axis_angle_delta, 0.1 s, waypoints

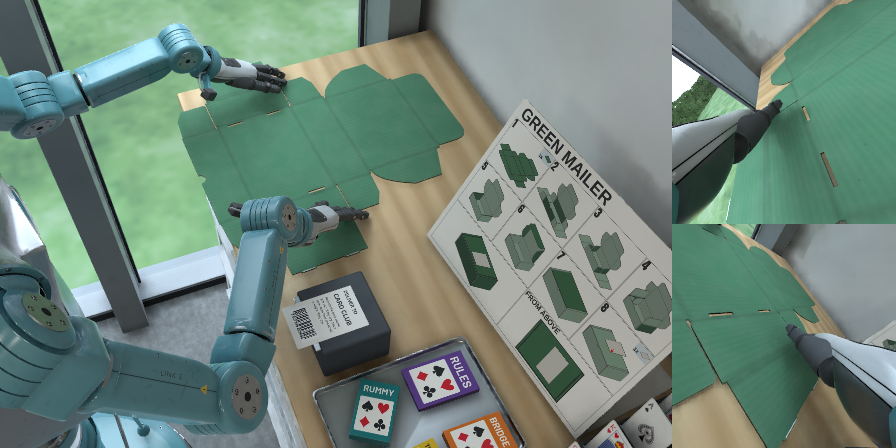R 543 -83 809, 0 0 -100, 99 12 0, 29, tips 56 104 74, 26 142 100, 4 154 102. L 637 303 809, 0 0 -100, -100 -3 0, 29, tips 56 -104 75, 26 -142 99, 4 -153 101. Base. Camera 96 -745 1908, 37 49 -79, 80 -60 -1

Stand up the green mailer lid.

right position: -0.9 0.8 -0.1; rotation: 0.96 0.07 0.28 0.3; index: 0.1 0.3 -0.5; middle: 0.0 0.0 0.0
left position: -0.8 -0.3 -0.2; rotation: 0.36 0.34 -0.87 0.8; gripper: 2.9; thumb: 0.0 0.0 0.0; index: 0.1 -0.2 -0.4; middle: 0.0 0.0 0.0
base: 0.0 0.0 0.0
